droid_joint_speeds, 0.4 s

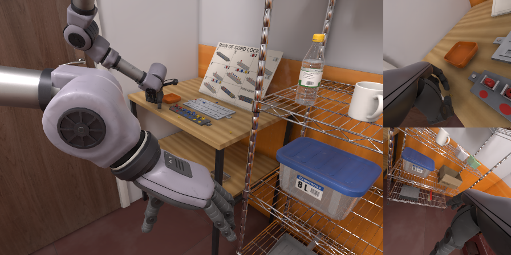R joints -58 0 137 0 -42 0, 167 -271 969, 0 0 -100, 100 0 0, 96, tips 15 -12 123, 26 105 124, 5 106 125, -16 106 122, -40 102 103. L joints -29 29 79 -10 -62 118, 162 588 811, 0 0 -100, 17 -99 0, 4, tips 15 -33 108, 22 -60 110, 5 -43 74, -11 -40 66, -27 -38 59. Torso joints 638. Base. Camera 131 -546 1273, 15 88 -45, 98 -17 -1

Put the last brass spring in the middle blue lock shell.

[0.00, 0.00, 0.00, 0.00, 0.00, 0.00, 0.00, 0.000, 0.000, 0.000, 0.000, 0.000, 0.000, 0.000, 0.000, 0.000, 0.000, 0.000, 0.000, 0.000, 0.000, 0.000, 0.03, -0.02, -0.05, -0.02, 0.03, 0.00, 0.96, 0.000, 0.000, 0.000, 0.000, 0.000, 0.000, 0.000, 0.000, 0.000, 0.000, 0.000, 0.000, 0.000, 0.000, 0.000, 0.000, 0.000, 0.000, 0.000]
